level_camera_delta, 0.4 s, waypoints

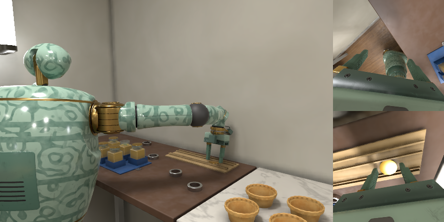R 221 404 1170, -12 98 -13, 73 0 -68, 60. L -645 281 1298, 1 100 0, 100 -1 -6, 110. Base. Camera 435, 0 14 99, 100 2 0

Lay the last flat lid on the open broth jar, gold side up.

R499508499500500500500 L500500500 B500500500
